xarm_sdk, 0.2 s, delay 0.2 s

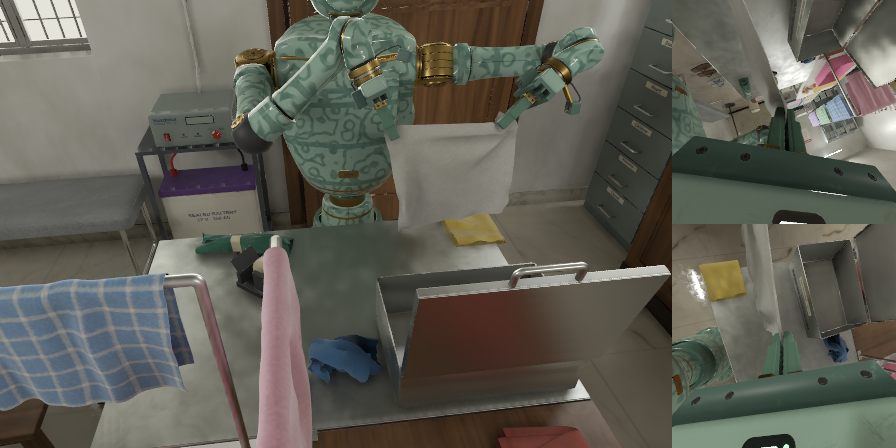R 438 85 344, 30 40 -87, 94 1 33, 2. L 438 315 360, 33 -75 -58, 86 -3 51, 2. Base. Camera 1332 -43 769, -81 0 -59, 2 100 -3
right.set_servo_cartesian([437.8, 84.5, 344.1, 158.9, -22.0, 99.1])
right.set_gripper_position(16)
left.set_servo_cartesian([438.3, 315.1, 360.2, 138.4, 39.3, 59.0])
left.set_gripper_position(16)
base.move(0.0, 0.0, 0.0)

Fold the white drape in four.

right.set_servo_cartesian([412.8, 130.7, 329.9, 165.8, -19.1, 95.4])
right.set_gripper_position(23)
left.set_servo_cartesian([413.7, 365.9, 333.0, 140.2, 37.9, 56.7])
left.set_gripper_position(23)
base.move(-0.1, -0.1, 0.0)
